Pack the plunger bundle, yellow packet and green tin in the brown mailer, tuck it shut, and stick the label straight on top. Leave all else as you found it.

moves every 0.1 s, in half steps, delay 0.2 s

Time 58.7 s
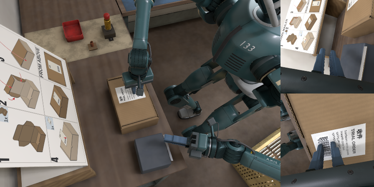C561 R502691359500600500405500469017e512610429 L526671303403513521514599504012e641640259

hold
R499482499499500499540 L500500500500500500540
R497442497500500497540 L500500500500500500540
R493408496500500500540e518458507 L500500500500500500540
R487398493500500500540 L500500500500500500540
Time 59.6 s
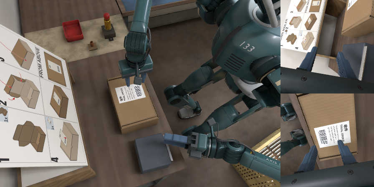C561 R499666358500600499405500469058e516600430 L526671303403513521514599504056e642640259

hold
R500502500
hold
hold
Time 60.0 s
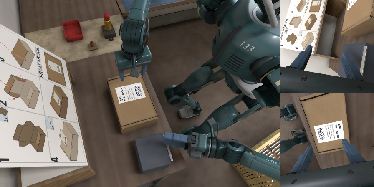C561 R498659357500600500405500469069e517599429 L526671303403513521514599504069e642640259

hold
hold
hold
hold
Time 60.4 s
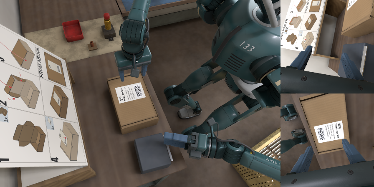C561 R498659357500600500405500469069e517599429 L526671303403513521514599504069e642640259

hold
hold
hold
hold
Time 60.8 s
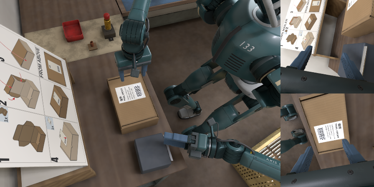C561 R498659357500600500405500469069e517599429 L526671303403513521514599504069e642640259

done
